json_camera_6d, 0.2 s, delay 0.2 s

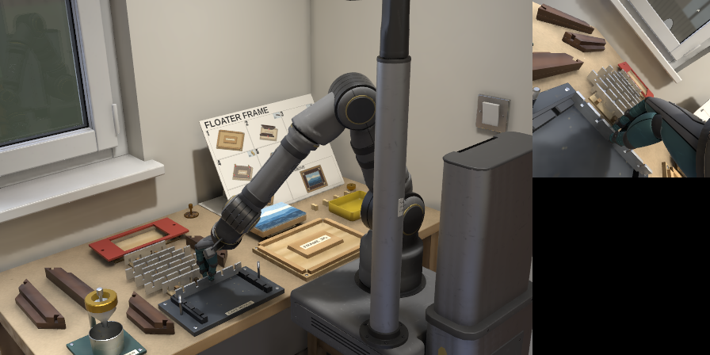R -126 214 1392, 1 91 41, -66 -30 69, 0, tips 13 33 105, 18 46 106, 3 45 106. Base. Camera 749, -4 -93 -36
{"arm": {"position": [-0.126, 0.214, 1.392], "rotation": [-0.754, 0.280, -0.594, -0.656, -0.302, 0.691], "gripper": 0.000, "thumb": [0.013, 0.033, 0.105], "index": [0.018, 0.046, 0.106], "middle": [0.003, 0.045, 0.106]}, "base": [0.000, 0.000, 0.000]}

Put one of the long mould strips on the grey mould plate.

{"arm": {"position": [-0.125, 0.218, 1.393], "rotation": [-0.755, 0.275, -0.596, -0.656, -0.301, 0.692], "gripper": 0.000, "thumb": [0.013, 0.041, 0.103], "index": [0.018, 0.042, 0.104], "middle": [0.003, 0.042, 0.105]}, "base": [0.000, 0.000, 0.000]}
